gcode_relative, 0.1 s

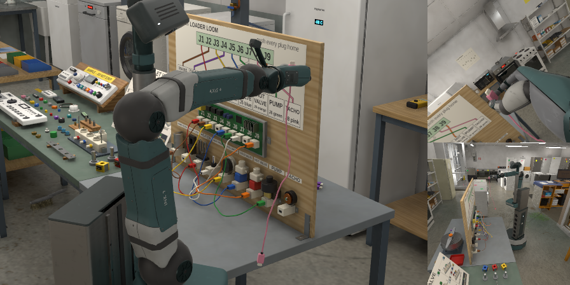R 194 515 611, -33 93 -18, 95 32 -4, 5, tips 16 33 124, 16 60 125, 7 45 62. Base. Camera 588 -1097 995, -33 88 -33, 94 35 -1

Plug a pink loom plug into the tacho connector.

G91 G1 X0.0 Y0.0 Z0.0 A0.0 B0.0 C0.0 S0.0
M100 (base) -34.1 0.6 -2.3
